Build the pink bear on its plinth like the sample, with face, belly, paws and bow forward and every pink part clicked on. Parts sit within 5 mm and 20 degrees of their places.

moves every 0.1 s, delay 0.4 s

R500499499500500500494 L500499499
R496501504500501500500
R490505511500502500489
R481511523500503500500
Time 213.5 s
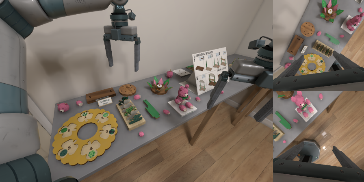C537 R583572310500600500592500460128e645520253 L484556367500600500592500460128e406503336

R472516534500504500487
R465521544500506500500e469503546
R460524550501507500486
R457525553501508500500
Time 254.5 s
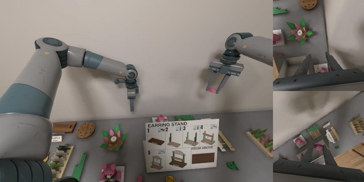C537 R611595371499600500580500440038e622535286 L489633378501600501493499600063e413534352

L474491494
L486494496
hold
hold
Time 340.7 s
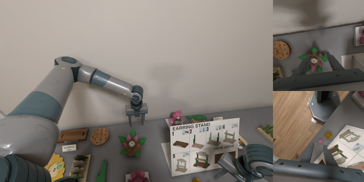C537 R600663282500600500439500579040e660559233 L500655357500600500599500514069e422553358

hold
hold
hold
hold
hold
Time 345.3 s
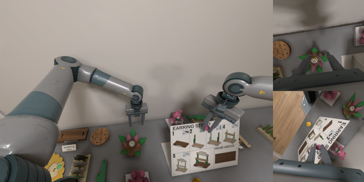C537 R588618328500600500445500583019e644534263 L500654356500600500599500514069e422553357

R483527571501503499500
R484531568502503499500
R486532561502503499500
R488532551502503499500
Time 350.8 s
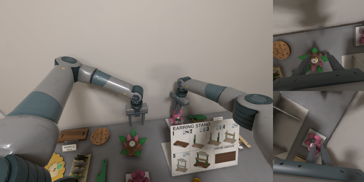C537 R574656385500600500453500588019e596566305 L500655357500600500599500514069e422553358

hold
R501496498501500500511
hold
hold
hold
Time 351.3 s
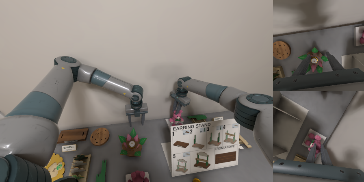C537 R574656384500600500453500588019e597565304 L500654356500600500599500514069e422553357

R500495498
R500485498
R500471498
R500457498
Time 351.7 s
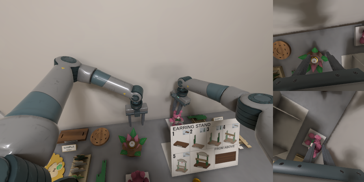C537 R574655384500600501453499588030e598565304 L500654356500600500599500514069e422553357

R500450498500500500524
R501450498
R501458498499500501528
R501468498
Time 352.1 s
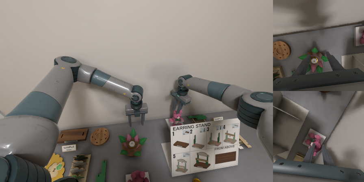C537 R574651384500600501453500588030e599562303 L500655356500600500599500514069e422553357

R500480497
R500489498500500500500
hold
hold
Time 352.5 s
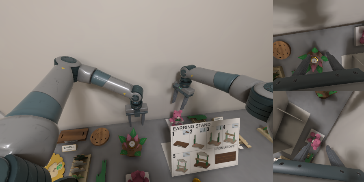C537 R574635384500600501453499588070e600553303 L500655356500600500599500514069e422553357

hold
hold
hold
hold
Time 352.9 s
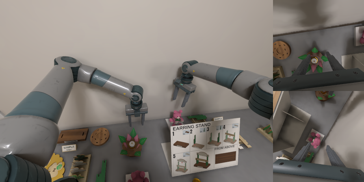C537 R574630384500600500453500588070e600550303 L500655356500600500599500514069e422553357

hold
hold
hold
hold
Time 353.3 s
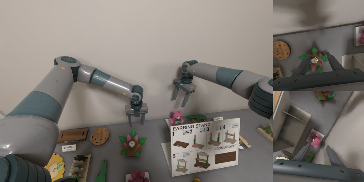C537 R574630384500600500453500588070e600550303 L500655356500600500599500514069e422553357

hold
hold
hold
hold
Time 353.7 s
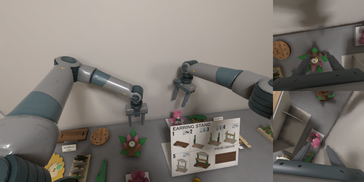C537 R574630384500600500453500588070e600550303 L500655356500600500599500514069e422553357

done
